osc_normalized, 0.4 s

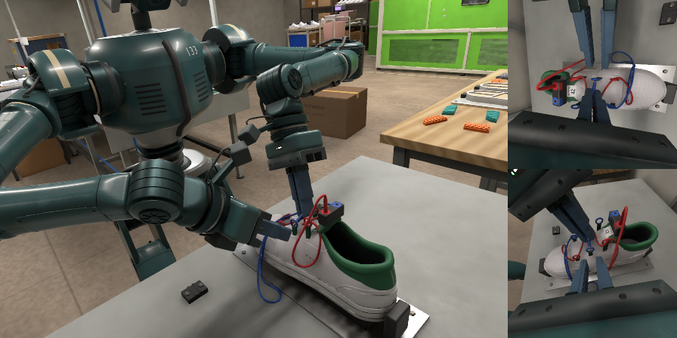R 508 -65 133, 14 76 -64, 99 -6 14, 15. L 509 -3 142, 41 -21 -89, -88 17 -45, 4. Base. Camera 822 -339 447, -71 55 -44, 65 76 -11

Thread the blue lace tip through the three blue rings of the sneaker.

[0.007, 0.069, -0.036, 0.000, 0.000, 0.000, 0.72, 0.002, -0.055, -0.018, 0.000, 0.000, 0.000, 1.00, 0.000, 0.000, 0.000]
